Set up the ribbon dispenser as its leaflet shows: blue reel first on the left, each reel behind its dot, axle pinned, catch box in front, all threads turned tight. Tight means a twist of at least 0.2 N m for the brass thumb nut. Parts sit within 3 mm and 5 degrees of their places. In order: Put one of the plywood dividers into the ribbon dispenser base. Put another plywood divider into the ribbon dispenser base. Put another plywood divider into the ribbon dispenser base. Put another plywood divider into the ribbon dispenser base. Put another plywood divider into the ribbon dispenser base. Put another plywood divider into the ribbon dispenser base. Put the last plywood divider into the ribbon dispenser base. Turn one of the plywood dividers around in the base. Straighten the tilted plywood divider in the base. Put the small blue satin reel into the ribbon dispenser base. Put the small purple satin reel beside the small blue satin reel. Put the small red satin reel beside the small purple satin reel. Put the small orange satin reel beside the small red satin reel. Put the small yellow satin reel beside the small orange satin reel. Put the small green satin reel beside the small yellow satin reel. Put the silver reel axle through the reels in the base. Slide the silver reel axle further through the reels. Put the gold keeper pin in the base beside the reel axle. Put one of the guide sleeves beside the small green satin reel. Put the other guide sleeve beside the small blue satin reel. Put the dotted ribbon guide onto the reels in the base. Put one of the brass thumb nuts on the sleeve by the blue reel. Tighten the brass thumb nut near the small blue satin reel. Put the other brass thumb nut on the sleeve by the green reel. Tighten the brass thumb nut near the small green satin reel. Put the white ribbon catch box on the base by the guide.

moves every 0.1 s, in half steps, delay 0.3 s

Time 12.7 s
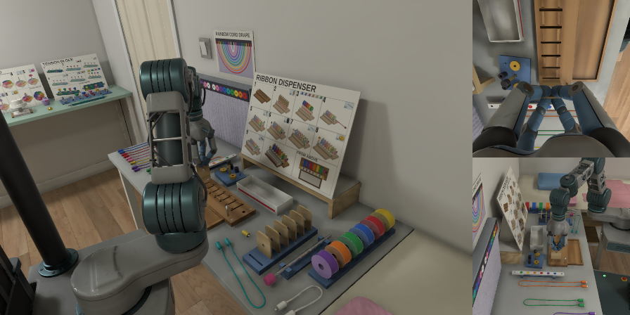C527 R459628485500600500401500514006t500487657i513500657m500513657r487500657e459542416

R500520500
R500518500
R498518499
hold
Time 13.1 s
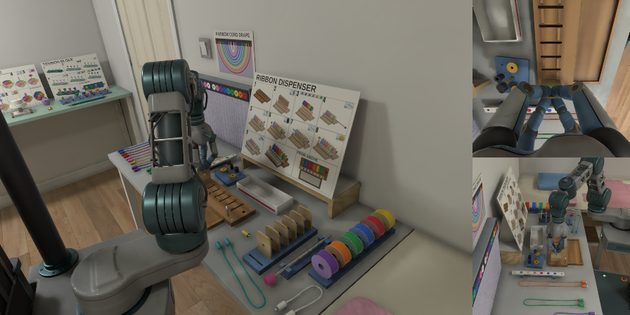C527 R459633485498600500401498514006t500487657i513500657m500513657r487500657e460543417

hold
R500500500
hold
hold
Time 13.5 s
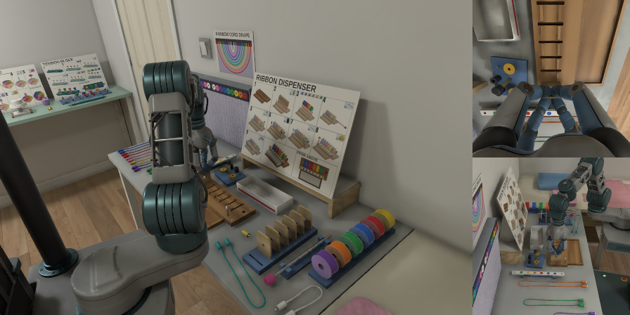C527 R459635485498600500401498514008t500486657i514500657m500514658r486500658e460544417

Rt500503498i494500497m500494497r506500497
Rt500499500i499500500m500499500r501500500
Rt500498500i502500500m500502500r498500500
Rt500496500i504500500m500504500r496500500
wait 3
Rt500499500i501500500
R500488500m500501500
R500468500
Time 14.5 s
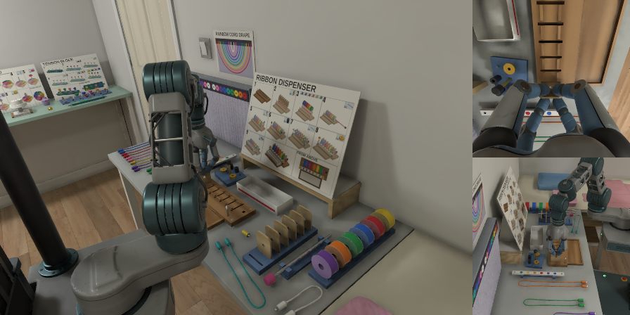C527 R459635485498600500401498514015t500483657i517500657m500517657r483500657e460544417

R507458488500506500500t500498500i502500500m500502500r498500500
R518462466498516499500
R532476438498530499500r498500500
R546490411500544500500
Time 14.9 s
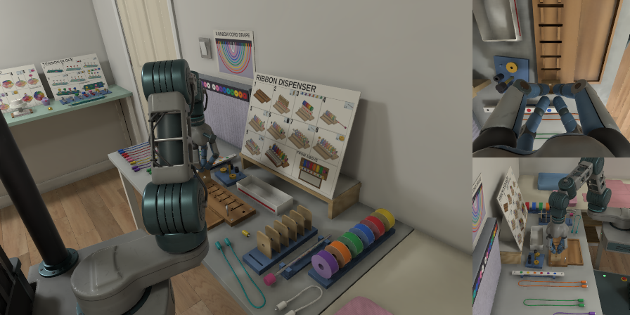C527 R459630485498600501401498516017t500482657i518500657m500518657r482500657e460542415

R555500393499554502500
R558502386499556502500
R558502386497556501500
R558500386498558499500
